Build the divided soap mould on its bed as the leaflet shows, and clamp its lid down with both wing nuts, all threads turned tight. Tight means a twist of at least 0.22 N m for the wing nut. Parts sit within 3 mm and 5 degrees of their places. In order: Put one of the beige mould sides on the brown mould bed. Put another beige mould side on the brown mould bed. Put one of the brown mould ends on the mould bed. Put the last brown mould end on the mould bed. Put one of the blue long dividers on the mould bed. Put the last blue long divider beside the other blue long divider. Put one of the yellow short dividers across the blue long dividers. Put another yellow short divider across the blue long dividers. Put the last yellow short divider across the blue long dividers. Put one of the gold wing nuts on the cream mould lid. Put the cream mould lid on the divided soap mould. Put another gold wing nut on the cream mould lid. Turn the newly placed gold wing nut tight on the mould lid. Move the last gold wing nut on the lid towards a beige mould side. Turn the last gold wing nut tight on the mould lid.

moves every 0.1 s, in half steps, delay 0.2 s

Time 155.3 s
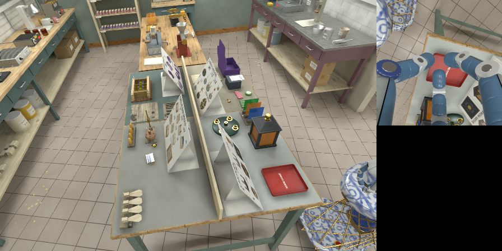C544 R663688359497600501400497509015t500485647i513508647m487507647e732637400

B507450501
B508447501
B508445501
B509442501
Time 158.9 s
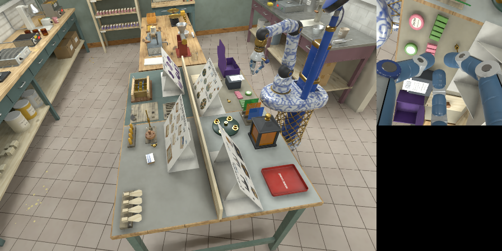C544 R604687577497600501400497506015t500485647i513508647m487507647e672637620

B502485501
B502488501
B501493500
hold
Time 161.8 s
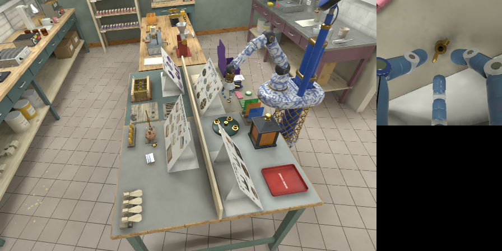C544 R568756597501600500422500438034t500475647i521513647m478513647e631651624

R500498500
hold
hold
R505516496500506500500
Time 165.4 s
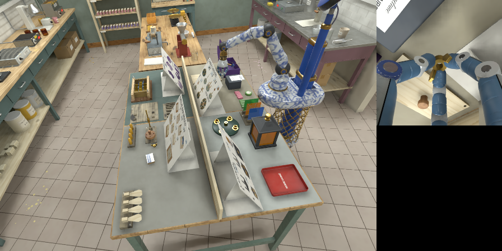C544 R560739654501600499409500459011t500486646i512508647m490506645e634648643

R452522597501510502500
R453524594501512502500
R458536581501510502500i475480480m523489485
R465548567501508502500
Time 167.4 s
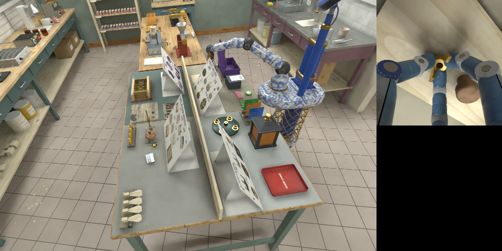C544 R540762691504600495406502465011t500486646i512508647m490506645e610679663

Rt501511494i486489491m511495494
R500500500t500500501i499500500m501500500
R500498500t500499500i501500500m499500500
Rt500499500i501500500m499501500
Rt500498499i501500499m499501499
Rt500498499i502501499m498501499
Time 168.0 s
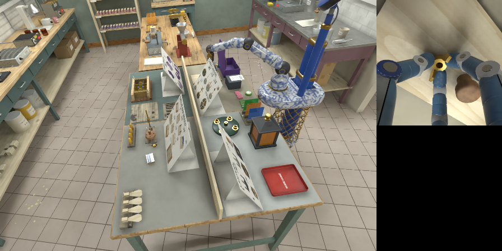C544 R540761691504600495406502465014t500485647i514509647m489507646e610679663

Rt500491499i508504499m491504500
Rt500486500i513507500m487507501
Rm487507501
Ri507503500
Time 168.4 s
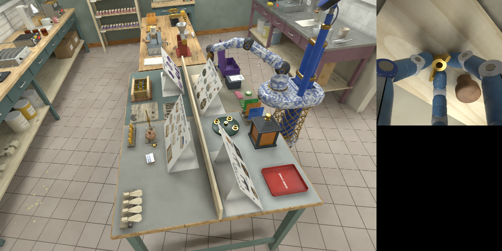C544 R540761691504600495406502465020t500481646i516510646m486509645e610678663

Rt500498500m493504501
R500484500m495503501
R500462500t500499500i501501500m494503501
R492454497503484501500t500498500i502501500m497501500
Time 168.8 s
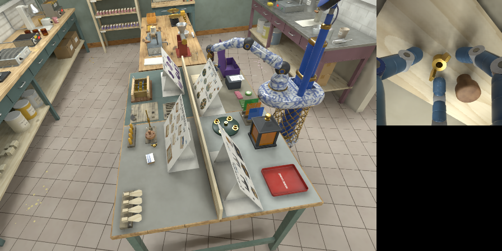C544 R540761691504600495406502465045t500469647i527515646m475515646e610678663

R480462494504460505500m499500500
R471470494505444506500m501500500
R468476493507438506500
R466480494508436503500m501500500
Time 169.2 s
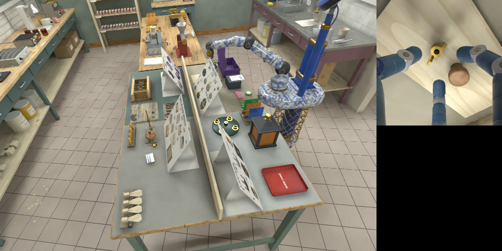C544 R538753690503600498412501452050t500467647i528516646m470517647e610677662

R465482492508436503500
R472498493508446503500
R480520494506458504500
R486522498503474503500
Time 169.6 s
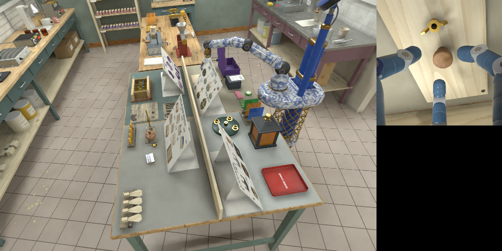C544 R530748689500600503444502417050t500467647i529516646m471517647e608681662

R496512500
hold
R500498500
hold
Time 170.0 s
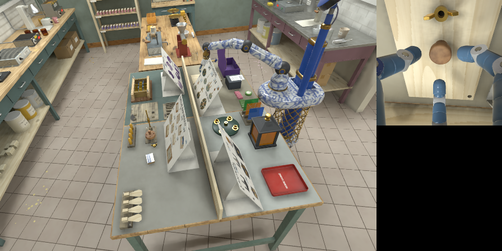C544 R527752688497600506462504407050t500467647i529516646m471517647e607682661

hold
R502514499
R501532497t500501500i499500500m501499500
R501540497t500505500i496498500m504497500
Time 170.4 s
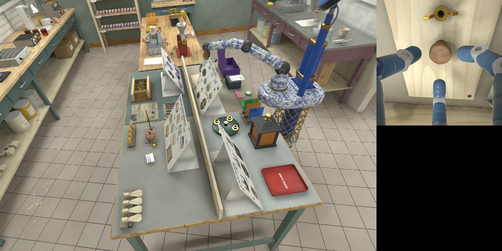C544 R527752688497600506462504408050t500467647i529516646m471517647e607682661

R500540500
R500526500500500500500t500505500i496498500m504497500
R500510500t500505500i496498500m505497500
Rt500505500i496498500
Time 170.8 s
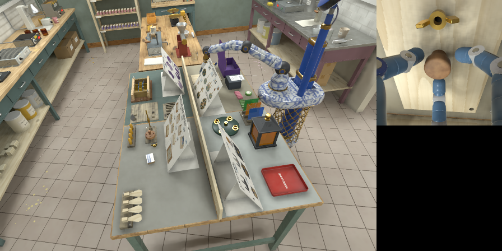C544 R527761688497600506462504408041t500472647i525515646m475514647e606684661

Rt500505500i496498500m505498500
Rt500505500i496498500m505498500
Rt500500499i496498500m505498500
Rt500499500i496498500m505497500
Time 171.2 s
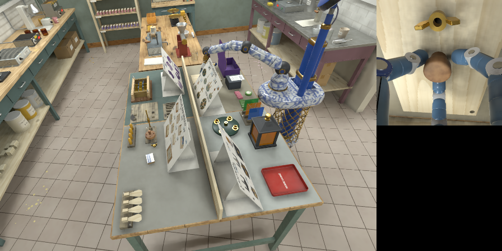C544 R527761688497600506462504408032t500477647i521513646m479512647e606684661

Ri496497500m505497500
Ri496497500m505497500
Ri496497500m505497500
Rt500502499i498499499m503498498
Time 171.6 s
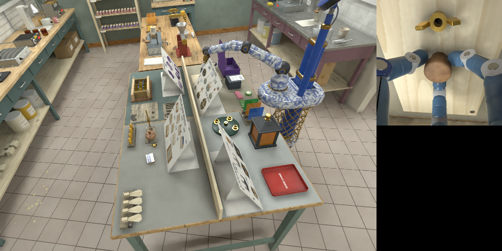C544 R527761688497600506462504408025t500476647i517510647m485509647e606684661

Rt500512495i486492492m514491491
Rt500521490i476486483m524486482
Rt500525487i471483478m529483477
Ri473485480m527485479
hold
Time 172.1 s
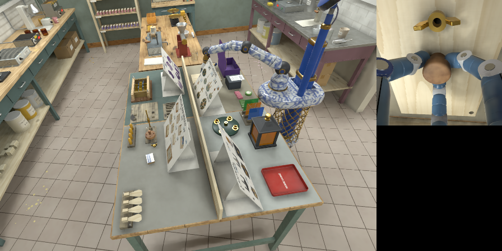C544 R527761688497600506462504408017t500479645i513508645m489506645e606684661

Rt500521489i474484481
hold
R500496500
hold
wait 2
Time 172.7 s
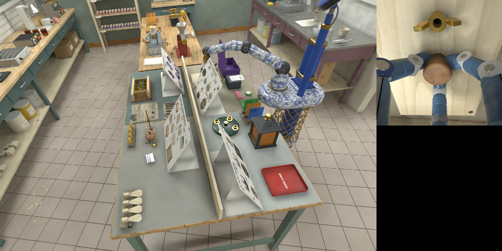C544 R527761688497600506462504408015t500481645i512508645m490507645e606684662

R500492500
R502480499e499482498
R502464499e499466498
R500448500e499458498
R500448500e500458500
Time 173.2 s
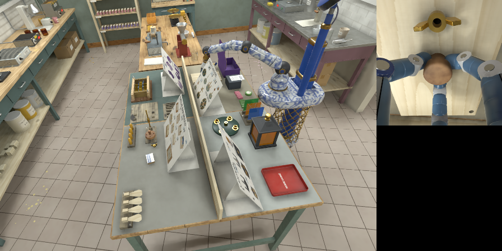C544 R527758688497600506462504408015t500481645i513508645m490507645e606681661

R500456500e500460500
R502460499e500462500
R500462500e500464500
R500462500e498464501
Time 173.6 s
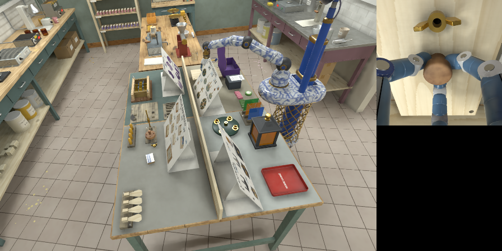C544 R527749688497600506462504408015t500481645i513508645m490507645e606674661

R500462500e498462501
R502472499i475483480m526485480e497462499
R502486499e497478499
hold
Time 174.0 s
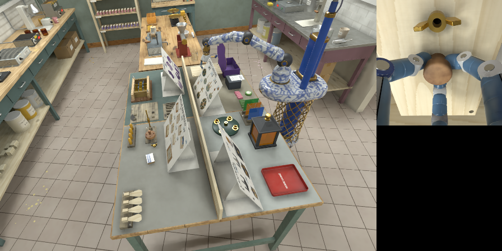C544 R527741688497600506462504408015t500481645i513508645m490507645e606666661

hold
hold
hold
R501468502
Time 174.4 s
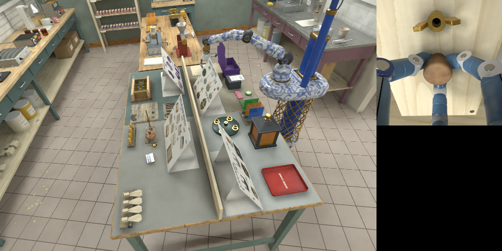C544 R527740688497600506462504408015t500481645i513508645m490507645e606663661

R503438501
R504420500501502502500
R504418500502502504500
R504418500502500504500
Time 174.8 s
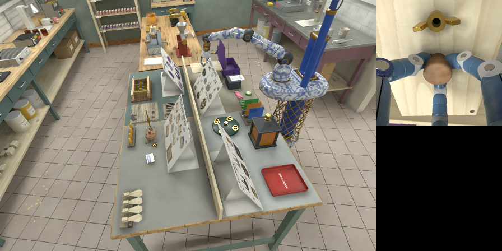C544 R528731688497600506462504408015t500481645i513508645m490507645e607661661

R504418500502500504500
R506418499502500504500
R507418497502500504500
R507420492500496504500t500522488i474483480m525486481
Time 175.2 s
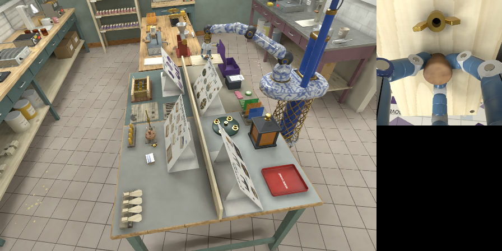C544 R529714688494600507461504408015t500481645i513508645m490507645e610655660

R507420486500494504500
R509422481500490504500
R512426473499486503500
R518434463497482499500
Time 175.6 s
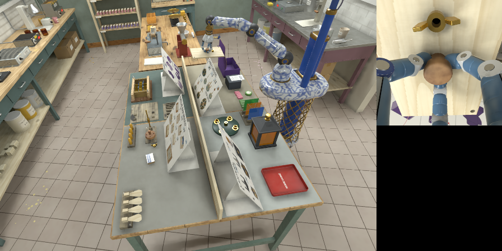C544 R530696686490599507464503407015t500481645i513508645m490507645e612651659

R526444452498478496500
R540460448500476496500
R556474450501480493500
R565486454498486492500
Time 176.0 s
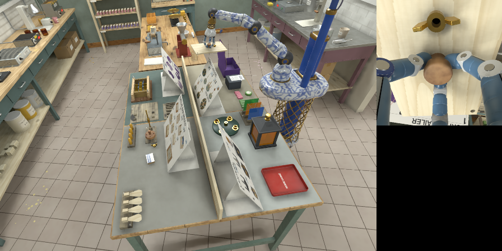C544 R534684677489599505478503402015t500481645i513508645m490507645e616645656

R568494457497492493500
R570496461497496493500
R571496463497500493500
R572496465495502494500
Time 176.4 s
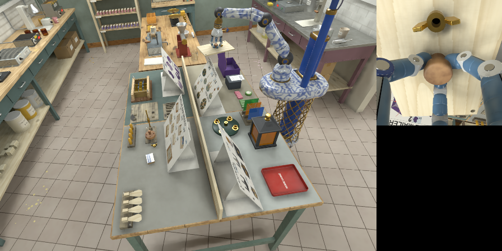C544 R549682667493600504487503401015t500481645i513508645m490507645e630631650

R571496467495502494500
R564494472495502494500
R553496476496502495500
R529498487
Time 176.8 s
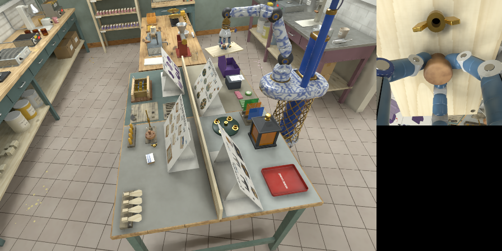C544 R564681660497600501487500401015t500481645i513508645m490507645e644623646

R509498496499502498500
hold
hold
hold
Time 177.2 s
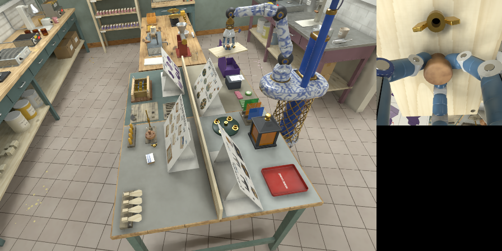C544 R569681657499600499485499401015t500481645i513508645m490507645e650620644

B500501500
B500503500
B499506500
B499509500
R502496499 B499512500
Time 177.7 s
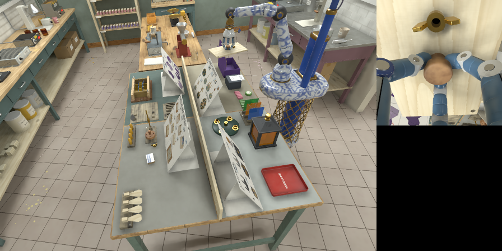C544 R569681657499600499485499401015t500481645i513508645m490507645e650620643

B498514500
B498516500
B498519500
B498522500
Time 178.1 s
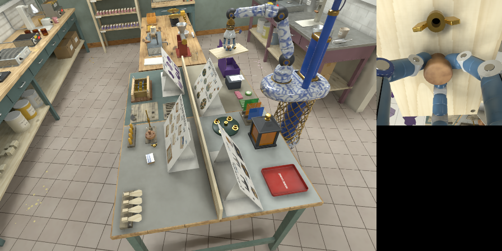C544 R570681652499600499485499401015t500481645i513508645m490507645e651620639

Rm524486482 B497524500
B497526500
B497528500
B497531500
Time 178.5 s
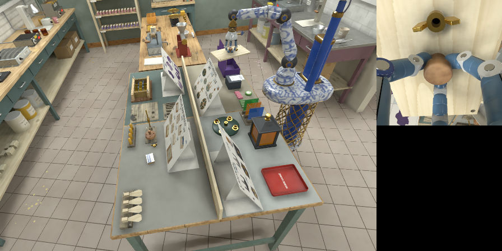C544 R573681643499600499485499401015t500481645i513508645m490507645e653620630

B496533500
B496536499
B496537499
B496539500
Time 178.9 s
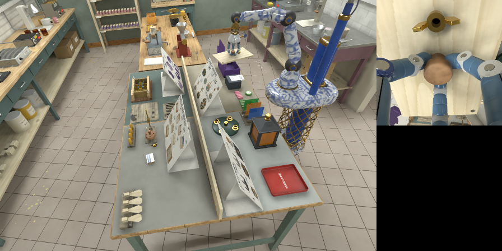C544 R576681630499600499485499401015t500481645i513508645m490507645e657620617

B495541500
B495542500
B495544500
B495546500
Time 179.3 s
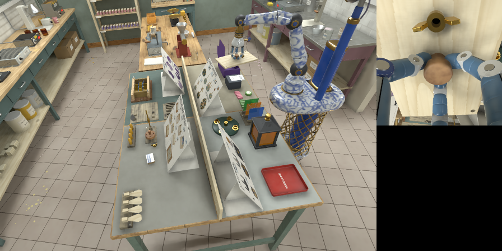C544 R580681614499600499485499401015t500481645i513508645m490507645e661620600

B495547500
B495548500
B494550499
B494550499
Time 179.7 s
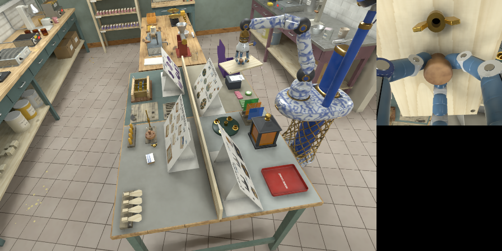C544 R585681594499600499485499401015t500481645i513508645m490507645e666620581

B494551500
B494553500
B494554500
B494554500
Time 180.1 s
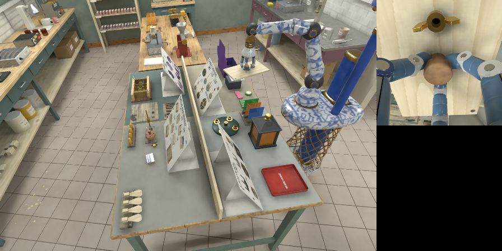C544 R591681573499600499485499401015t500481645i513508645m490507645e671620560

B494555500
B494556500
B494556500
B494556499
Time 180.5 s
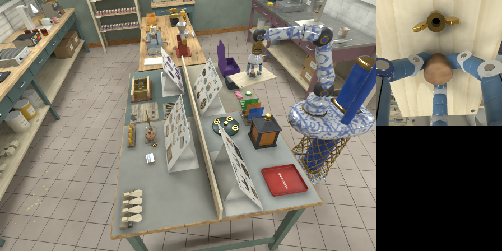C544 R597681548499600499485499401015t500481645i513508645m490507645e678620531

B494555499
Ri473483479m524486483 B494555500
B494555500
B494555500
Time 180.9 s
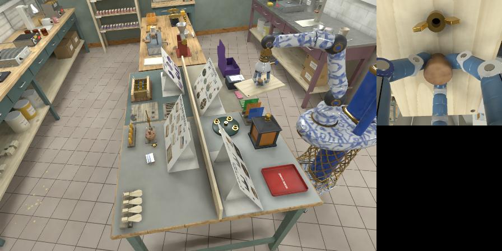C544 R602681527499600499485499401015t500481645i513508645m490507645e683620513

B494554500
B494554500
B494554500
B494553500
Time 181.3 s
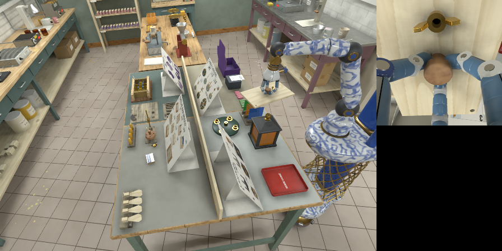C544 R608681504499600499485499401015t500481645i513508645m490507645e688620490

B494552499
B494550499
B494548500
B495548500
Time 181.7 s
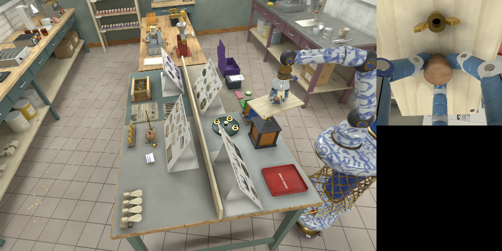C544 R613681481499600499485499401015t500481645i513508645m490507645e694620468

B495546500
B495545500
B495544500
B495542500
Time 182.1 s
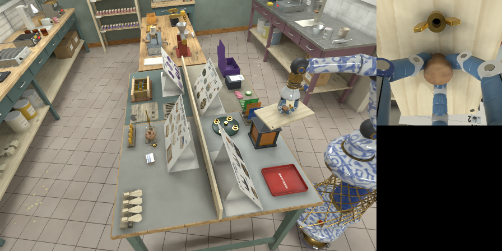C544 R618681461499600499485499401015t500481645i513508645m490507645e699620448

B496540500
B496538499
B496536499
B496534500
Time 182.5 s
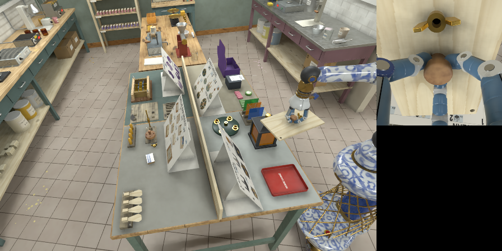C544 R623681443499600499485499401015t500481645i513508645m490507645e703620430

B496532500
B497530500
B497528500
B497525500
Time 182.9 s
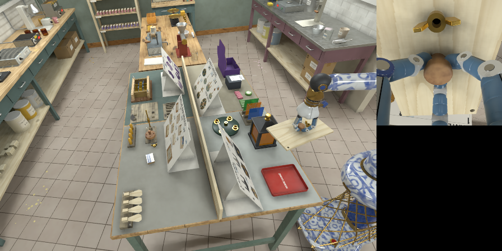C544 R626681429499600499485499401015t500481645i513508645m490507645e707620415

B497522500
B498520500
B498518500
B498515500
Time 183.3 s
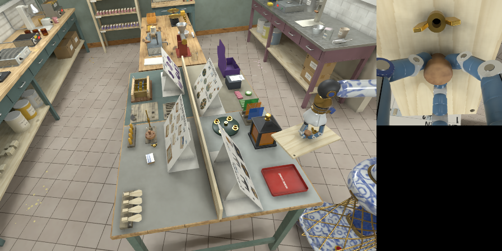C544 R629681418499600499485499401015t500481645i513508645m490507645e710620404

B499512500
B499510500
B499508500
B499505500
